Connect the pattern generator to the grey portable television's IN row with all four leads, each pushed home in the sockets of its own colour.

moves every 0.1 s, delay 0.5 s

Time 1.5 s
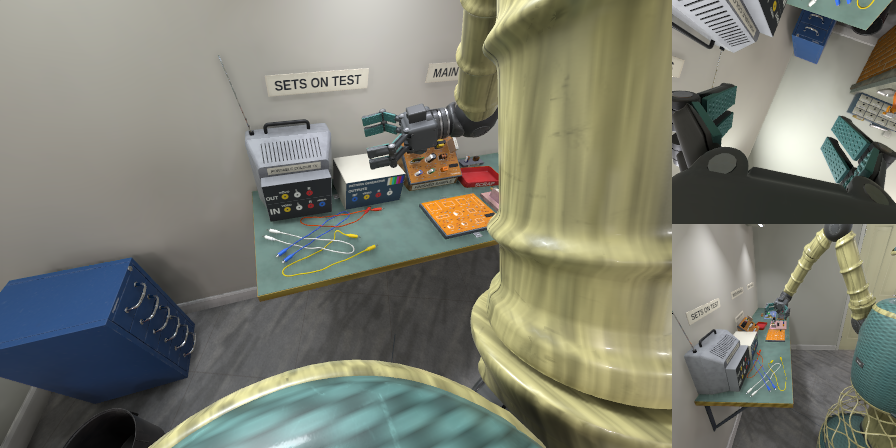C545 R515569380404526502501514401112e523466310

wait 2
R499502499499499500500
R499504497498498499500e505500502
R499506495496497499500e509499502
R500508493495496498500e512500504
R500511492493495498500e514500505
R499513491492493497500e518501506
R500515489491492496500e520501507
R501515487491491496500e523501508
R501516485491490495500e526501508
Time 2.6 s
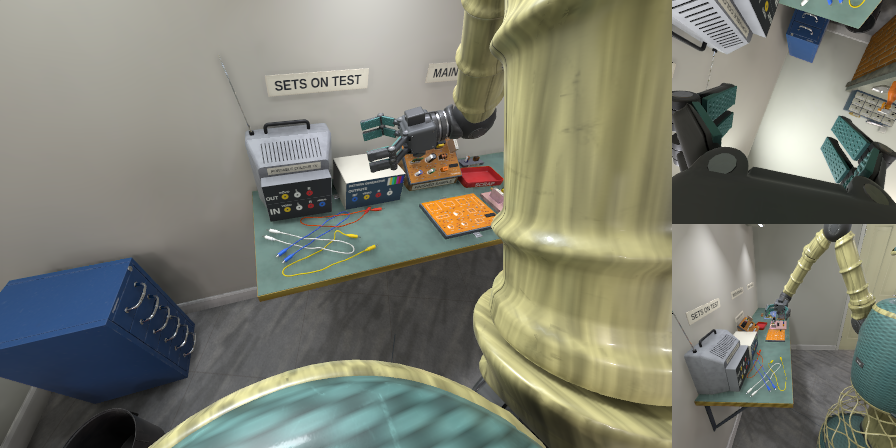C545 R514571378404527498505509401112e525466311

R503518484491489494500e528502508
R505518484491488493500e531504509
R506518485492487493500e533505509
R507517485494486492500e534506509
R509518486495486491500e536507508
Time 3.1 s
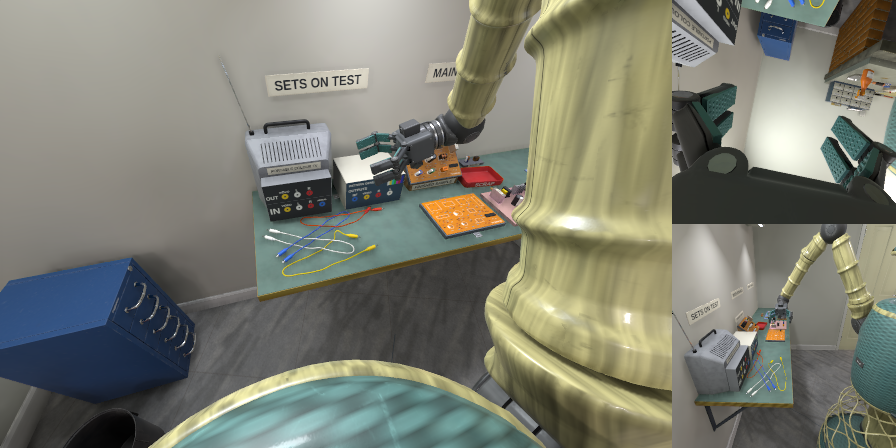C545 R514579372407531479519493402112e535467315

R510518489496486491500e537508508
R512518492498486491500e538510508
R514518495501486490500e539511507
R514517498503487490500e539512506
R514517502505488490500e539513505
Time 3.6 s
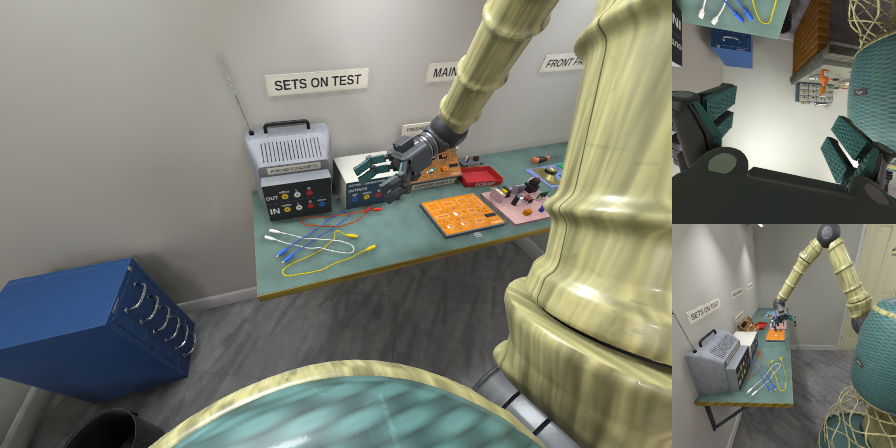C545 R517589364420538453540475412112e553469320

R514517507507489491500e539515504
R514516512509490491500e538516503
R514515516511491492500e538517502
R512513519512493493500e537517502
R511511523513495494500e535518501
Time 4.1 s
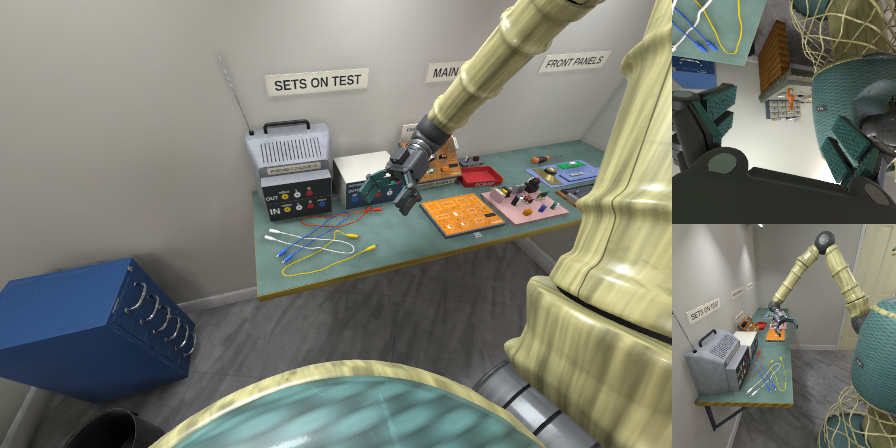C545 R525598361442550436555466424112e574475324

R510510526514496494500e533518500
R509508527515497495500e532519499
R507505529515498496500e530518498
R506503529515499497500e528518498
R506501529514500498500e526518498
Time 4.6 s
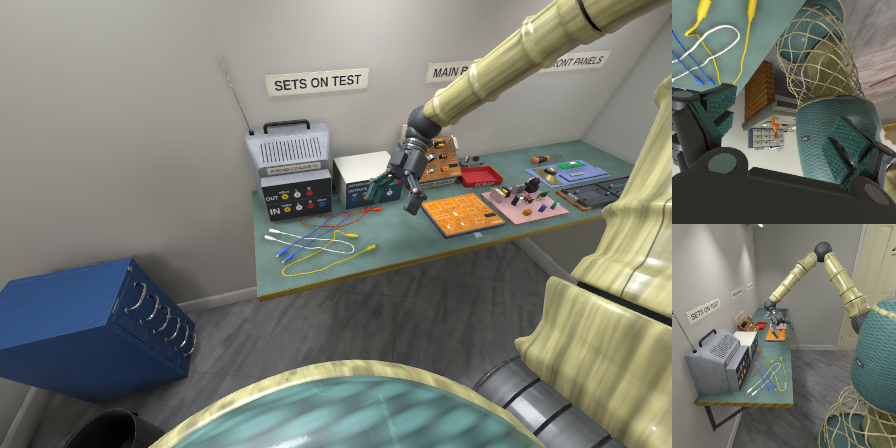C545 R532607369461569439563471428112e595485326

R506499528513501498500e523517498
R505498526512502499500e520515497
R504497524511502499500e518514497
R503496521510502499500e516512497
R503496518509501500500e513510498
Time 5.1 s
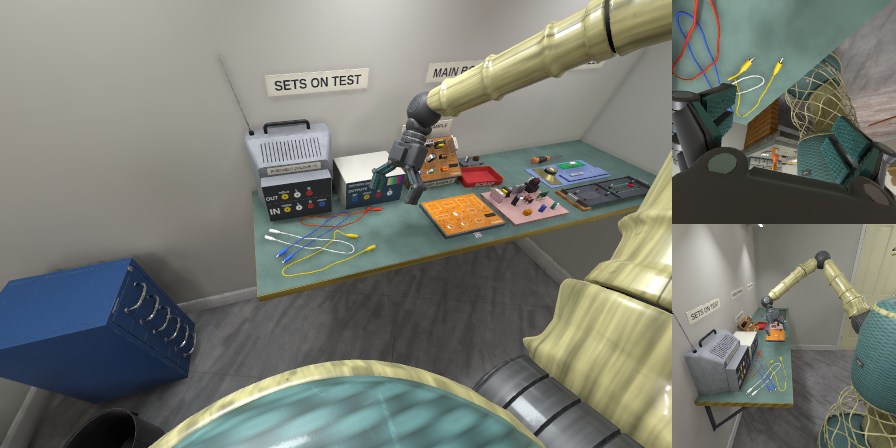C545 R537610385470586458564486425112e612495326

R502497515507501500500e510508498
R502497511505501500500e507507499
R501498507503501500500e506505498
R500498503502501500500
hold
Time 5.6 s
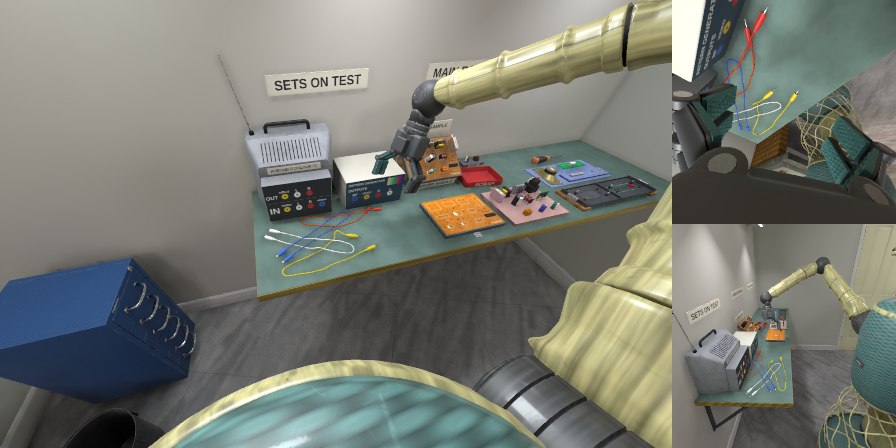C545 R540609398470593478562501421112e622504325

hold
hold
hold
R496509498501500498460
R490519496503500495460
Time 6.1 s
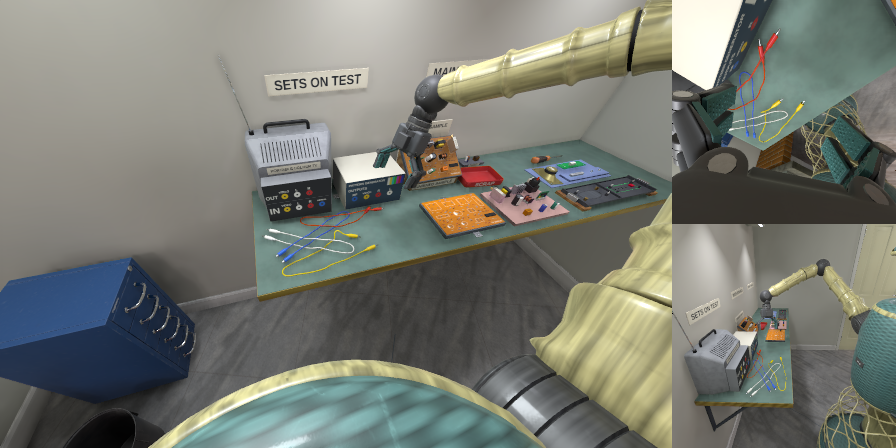C545 R541607403470594485560506421112e626507324

R478524493506499490460e466479512
R468524490508499486460e446468516
R461525489510499483465e438471520
R460525492512500482500e440483523
R468525502511502483500e439490524
R476525511510505485500e430489522
